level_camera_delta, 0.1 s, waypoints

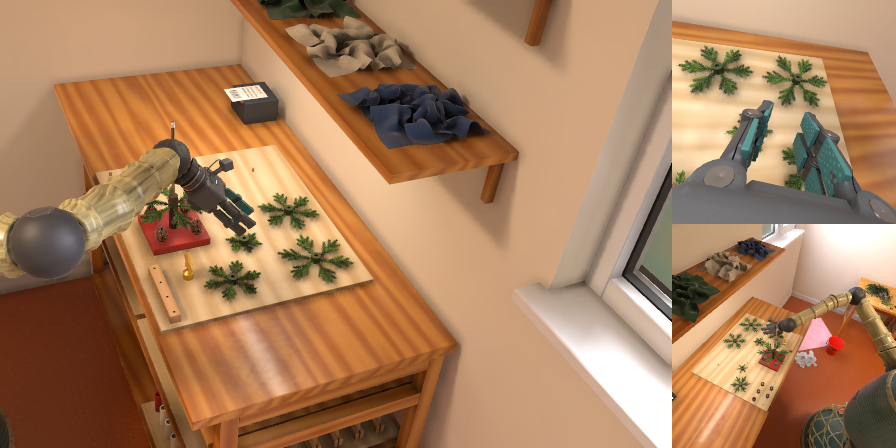R -87 1135 1467, 69 72 12, 17 0 -99, 39. Camera 2084, 7 61 79, 99 -12 0

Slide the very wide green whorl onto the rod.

R564512507500508499500
